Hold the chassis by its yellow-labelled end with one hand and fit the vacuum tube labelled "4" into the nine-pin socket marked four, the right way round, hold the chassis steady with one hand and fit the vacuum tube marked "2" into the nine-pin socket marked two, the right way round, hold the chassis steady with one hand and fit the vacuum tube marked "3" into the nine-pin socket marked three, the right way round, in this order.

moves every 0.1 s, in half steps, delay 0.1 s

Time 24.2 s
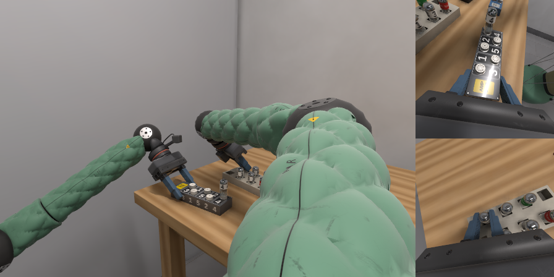C517 R529594476557577530547500412020e538528341 L482600441560566455440500420060e358617398

R501460497
R499464498
R499474498
hold
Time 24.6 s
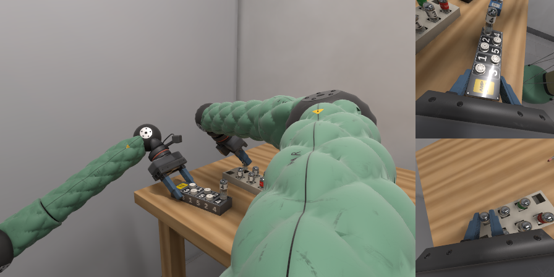C517 R530588476557577530547500412020e539525341 L482600441560566455440500420060e358617398

hold
hold
R499476498
R499454496500498500500
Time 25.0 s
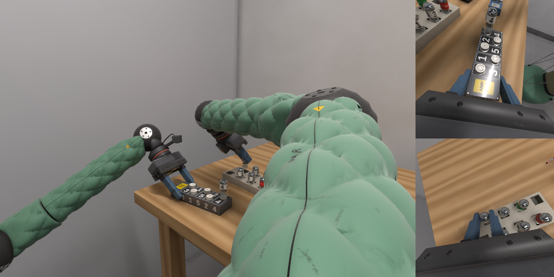C517 R530587476557577530547499412020e539524341 L482600441560566455440500420060e358617398

R496442491500490500500e506474493
R492448486500476500500e526470485
R486466480501458502500e557478469
R479490474501444502500e573494463
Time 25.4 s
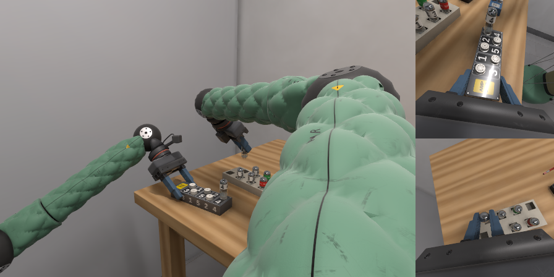C517 R529577475555576534554499416020e543517338 L482600441560566455440500420060e358617398

R478502470500436500500e579504456 L503516497
R473504470500434500500e575512456
R472504468499434503500e570516455
R472506466499434503500 L500516496
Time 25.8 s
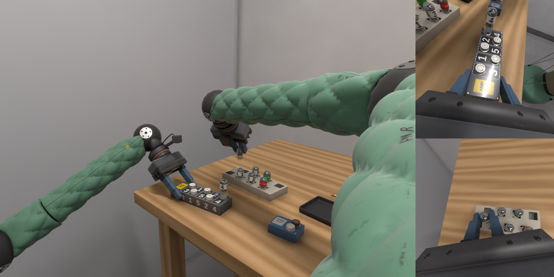C517 R524576470536576554584499446020e560514328 L482600441560566455440500420060e358617398

R472504466501434502500
R472504466501434502500e555534459
R473502463500434500500e546534465
R469504460500434500500e540538469
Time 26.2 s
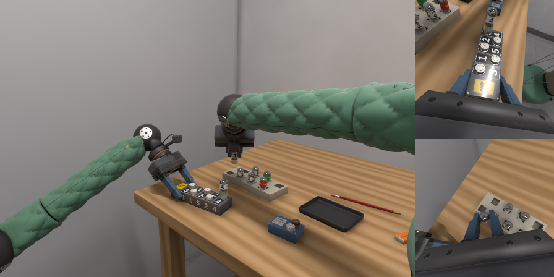C517 R518577463507577564599500490020e574517317 L482600441560566455440500420060e358617398

R469506460501434502500
R471504460501434502500
R472504457501434502500
R472504457501434502500
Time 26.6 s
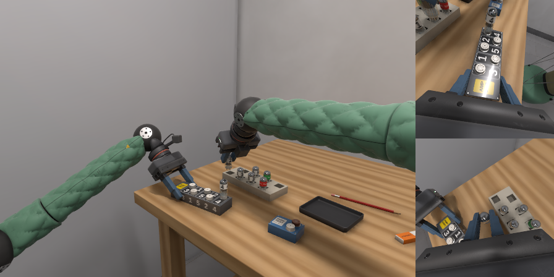C517 R511579454474577559591500541020e583525310 L482600441560566455440500420060e358617398

R472504455498432501500
R472504455498434501500e492568507
R474504455500436500500e488558509
R475504452501434502500e481558516
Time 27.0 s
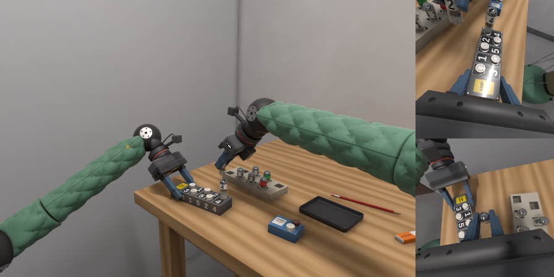C517 R505580445450577540562500578020e585538308 L482600441560566455440500420060e358617398

R477502453501434502500e475546523
R477502453500434500500
R479504452500436500500
R481504452498434501500
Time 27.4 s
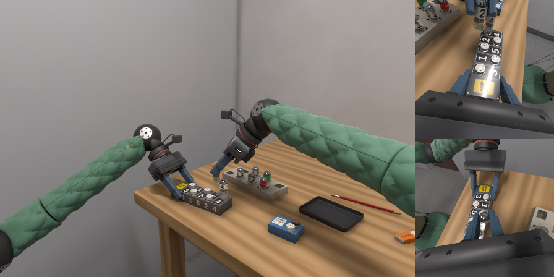C517 R500581436437576513519499598020e582546310 L482600441560566455440500420060e358617398

R484502453498436501500e459512538
R482504453499438498500e459500538
R488506464499454498500
R494510479500472500500
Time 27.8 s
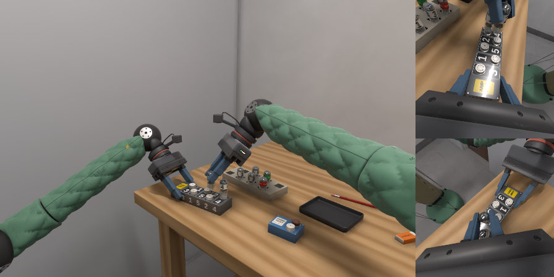C517 R497582426437576484475500597020e576548316 L482600441560566455440500420060e358618398

R498510490500488500500 L503516497
R500506496500496500500
hold
R501500497
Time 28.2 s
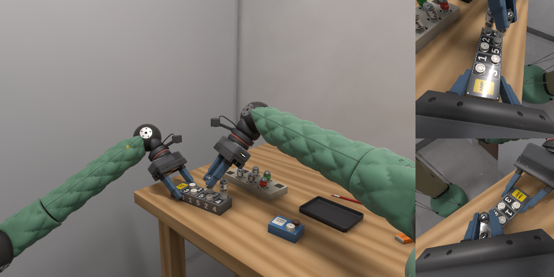C517 R496584425439576479467500594020e574550318 L482600441560566455440500420060e358617398

R499498498
L500516496
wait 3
R499500498
R499504498501500497500 L503516497
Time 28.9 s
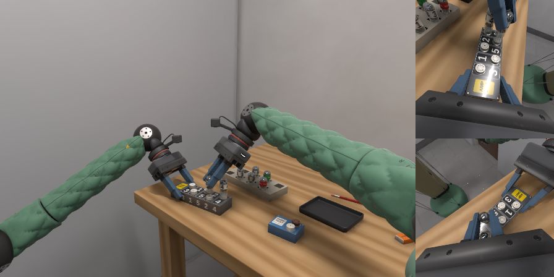C517 R496584425439576479467500594020e574550318 L482600441560566455440500420060e358617398

R499506498
R501504497
R501504497
R501506497
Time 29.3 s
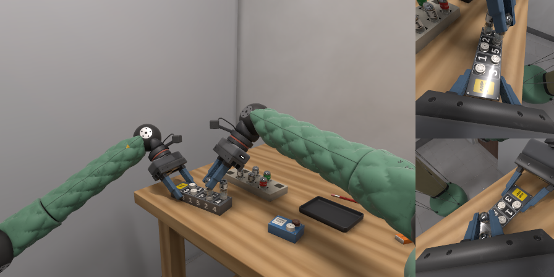C517 R496585425440577479467500594020e574550318 L482600441560566455440500420060e358617398

R501510497
R501512497 L500516496
R501512497
hold
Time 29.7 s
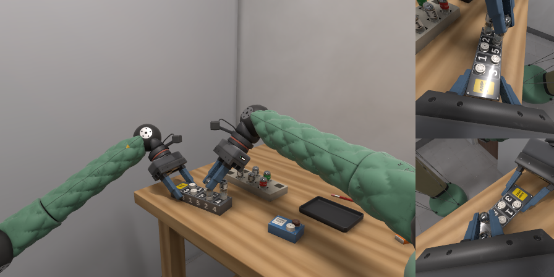C517 R496586425439577479467500594020e574551318 L482600441560566455440500420060e358617398

hold
R501514497
R501518497 L503516497
R501522497
R501524497
